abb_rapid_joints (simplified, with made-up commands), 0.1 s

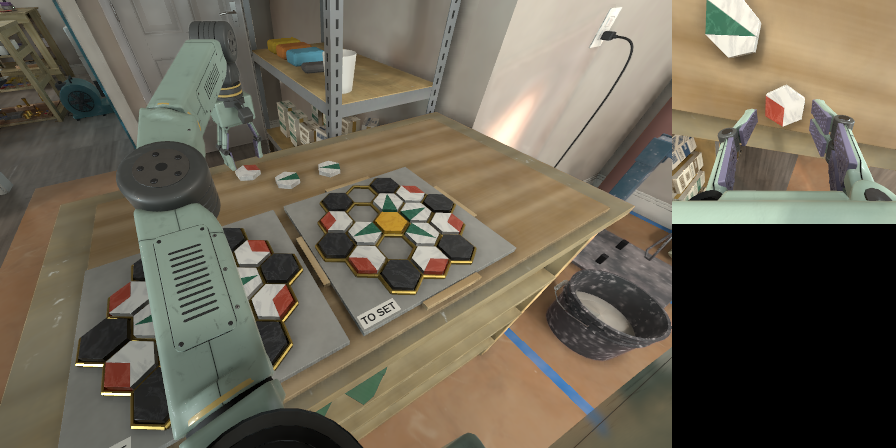R joints -10 108 89 35 81 105 139, 895 -101 66, 0 0 -100, -24 97 0, 68. Torso joints 592. Base. Head -26 43. Camera 230 -37 418, 65 -32 -69, -44 -90 0
MoveAbsJ [-9.9,107.7,88.5,35.3,80.8,105.0,139.0], v10, fine, tool0;
g_MoveTo 67.9;
Set_torso [592.0];
Set_base [0.0,0.0,0.0];
Set_head [-26.2,43.4];

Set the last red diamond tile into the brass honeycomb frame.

MoveAbsJ [-10.2,107.4,88.5,35.9,80.8,104.7,139.4], v30, fine, tool0;
Set_base [0.0,0.1,0.0];
Set_head [-26.1,43.4];
